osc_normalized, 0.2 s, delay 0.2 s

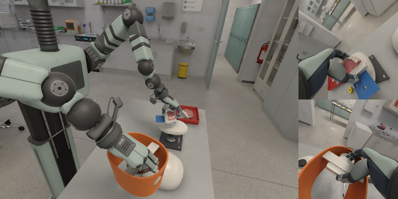R 543 -164 1101, 8 42 -90, 98 -20 0, 54, tips 12 6 105, 20 74 105, 5 71 105, -8 37 47. L 523 200 1012, -1 0 -100, -92 -39 1, 54, tips 12 -6 105, 20 -72 105, 5 -73 105, -8 -36 47. Base. Camera 665 -438 1448, -33 82 -47, 92 40 4

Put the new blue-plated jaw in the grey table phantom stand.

[0.000, 0.004, 0.000, 0.000, 0.000, 0.000, 0.03, 0.000, 0.000, 0.000, 0.000, 0.000, 0.000, 0.000, 0.000, 0.000, 0.000, 0.000, 0.000, 0.037, 0.032, -0.046, -0.001, 0.004, -0.075, 0.03, 0.000, 0.000, 0.000, 0.000, 0.000, 0.000, 0.000, 0.000, 0.000, 0.000, 0.000, 0.000, 0.000, 0.000, 0.000]
